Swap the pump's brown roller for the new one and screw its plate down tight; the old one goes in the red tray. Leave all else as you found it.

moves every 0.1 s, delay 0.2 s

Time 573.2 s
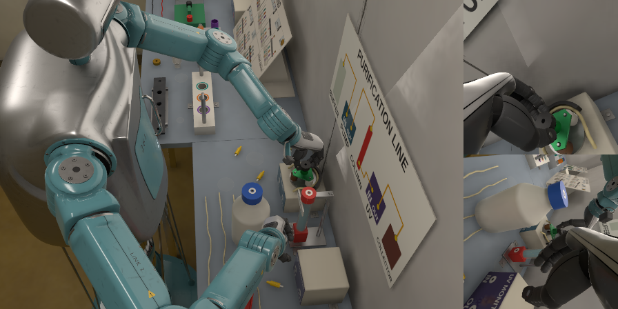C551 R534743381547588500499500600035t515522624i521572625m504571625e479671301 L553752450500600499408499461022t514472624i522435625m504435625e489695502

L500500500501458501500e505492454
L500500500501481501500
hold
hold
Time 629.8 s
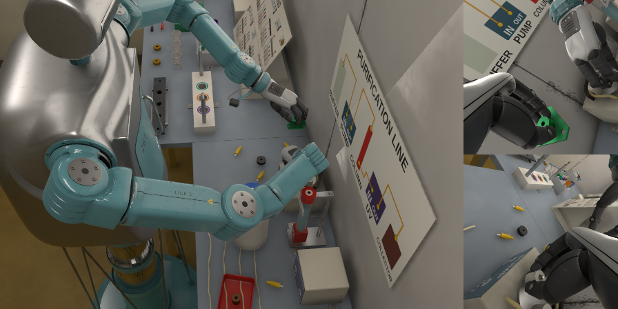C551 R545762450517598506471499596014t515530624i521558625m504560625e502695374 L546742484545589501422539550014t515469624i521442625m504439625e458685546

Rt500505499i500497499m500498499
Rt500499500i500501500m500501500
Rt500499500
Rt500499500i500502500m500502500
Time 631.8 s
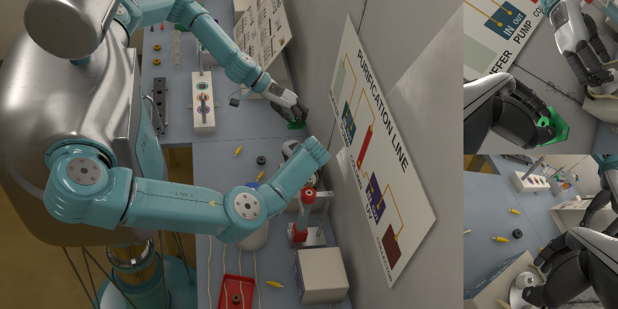C551 R544755449518598506471499596035t515521625i521572626m504571625e505691369 L546742483544590500422538550014t515469624i521442625m504439625e459685545

R476481452502509498500e492488434 L509499456502508516500t501492498i499506498
R480482449501510499500e486488439 L509499456502508517500
R488484447501509499500e482488444 L509502458502508517500t501490497i499507497m501503499
R494487445500508498500 L508505461502507517500
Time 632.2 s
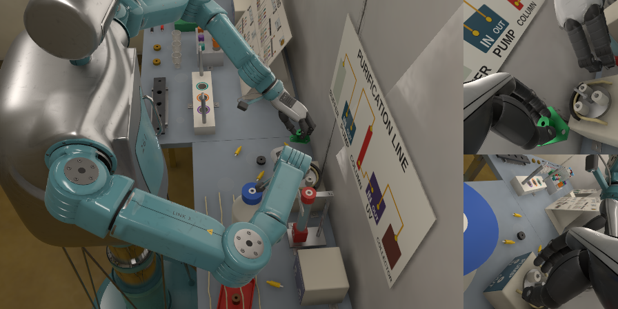C551 R537748436523597505480499598035t515521625i521572626m504571625e504686343 L549742471530595499421526556014t515469624i521442625m504439625e474679538

R499492443500507496500 L506509469501506514500t501489497i500508497m500504499
R502496443500505494500 L504511479500504509500i500508498m500504499e517494474
R501502443499503491500 L502510490500502505500e509499484
R500506444499502487500 Le503501494
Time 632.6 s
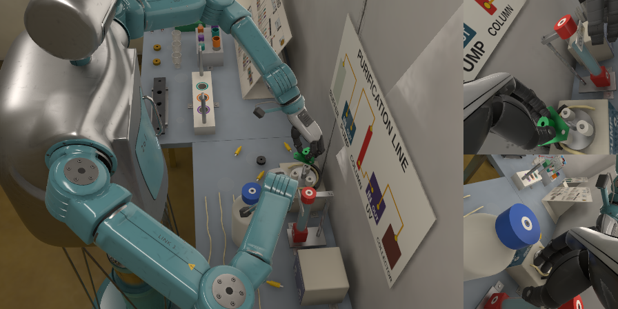C551 R533741410528596503494499600035t515521625i521572626m504571625e495682321 L552744453505600500425503566013t514469624i521442625m504439625e489671522

R500508450499502488500 L499501499
R500507460500502491500
R501504476500502495500
hold
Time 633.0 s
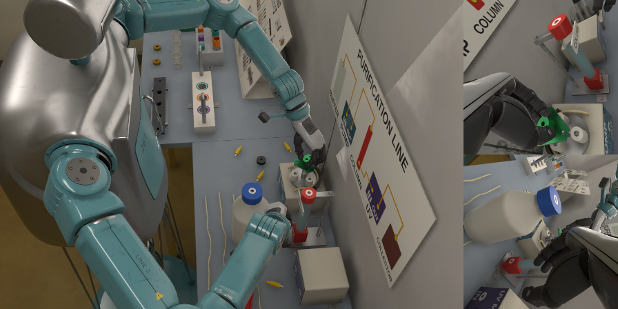C551 R534743387543590501498500600035t515521625i521572626m504571625e481678304 L552746450500600500426500568013t514469624i521443626m504439626e491671518

R501500499
hold
hold
L500500500500499500500
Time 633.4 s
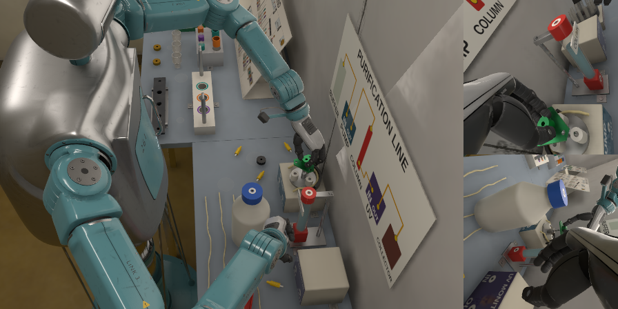C551 R534744381547588500499500600035t515521625i521572626m504571625e476677301 L552746450500600500426500567013t514469624i521443626m504439626e491671518

L501500500499495499500
L501501500498491498500
L501502499498488498500
L500502499498489499500
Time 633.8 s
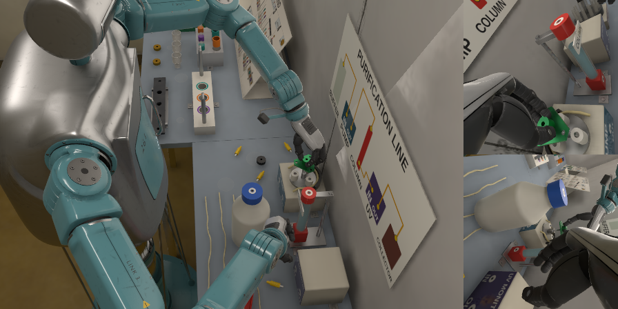C551 R535744381547588500499500600035t515521625i521572626m504571625e476677301 L552746450501600499423501564013t514469624i521443626m504439626e491672518

L500503499499494499500
L500505500t503489497
L500506500
L500506500
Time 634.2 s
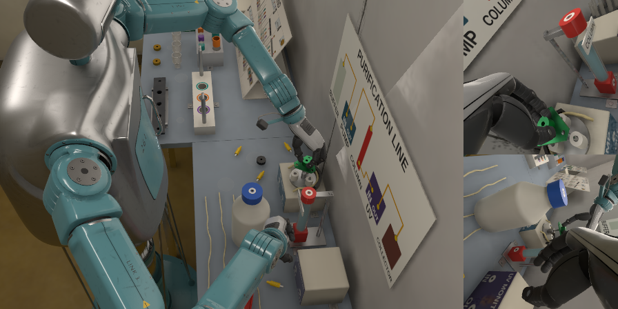C551 R535744381547588500499500600035t515521625i521572626m504571625e476677301 L552748450503600498416504554013t514469624i521443626m504439626e490675519

L500506500
L500506500
L500506500
L500506500
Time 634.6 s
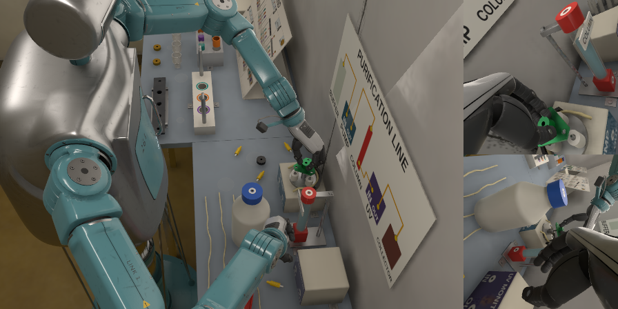C551 R535744381547588500499500600035t515521625i521572626m504571625e476677301 L552750450503600497416504554013t516469624i521443626m504440625e490676519

L500506500
L500506500
L500506500
L500506500
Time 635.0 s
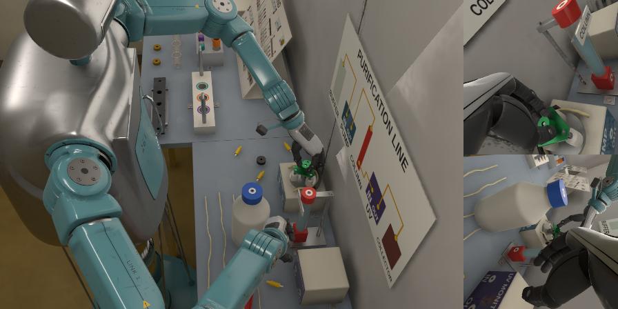C551 R535744381547588500499500600035t515521625i521572626m504571625e476677301 L552753450503600498416504554013t516469624i521442626m504440625e490678518

L500506501t501489497
L500505501
L500505500
L500504500
